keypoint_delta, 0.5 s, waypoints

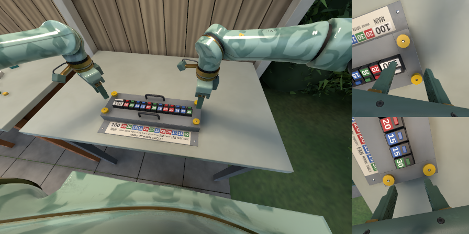R 97 359 321, 0 100 1, 19 -1 98, 50. L -323 365 370, -1 100 -1, -77 0 64, 51. Base. Head 9 56. Camera 490, 0 83 55, 100 0 0

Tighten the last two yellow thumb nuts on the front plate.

R504500523558500516441500487 L503500519486500438514501562 B500500500 E499500
